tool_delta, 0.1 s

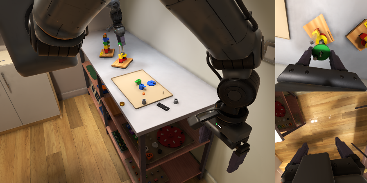R 201 427 328, 0 100 0, 43 0 -90, 94. L -139 514 1421, 12 99 6, -50 1 87, 57. Base. Camera 686, -2 57 82, 100 3 0

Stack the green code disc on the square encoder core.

R500500500 L500500503500497499490 B500500500
